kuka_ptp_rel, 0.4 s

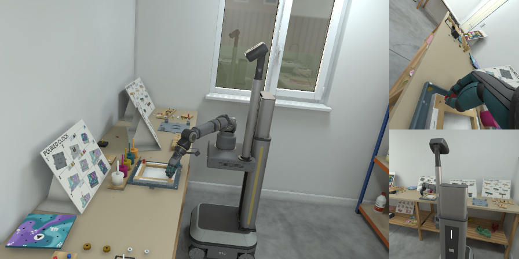R joints 95 -65 126 45 51 43 -17, 356 600 877, 15 1 -99, 46 89 8, 1, tips 13 31 104, 17 46 105, 4 45 105. Torso joints 447. Base. Camera 227 1973 1625, 2 -94 -34, -99 -6 9

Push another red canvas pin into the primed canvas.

PTP_REL {A1 -0.57, A2 0.21, A3 0.61, A4 2.29, A5 0.54, A6 -1.64, A7 -1.38}
GRIP(0.0)
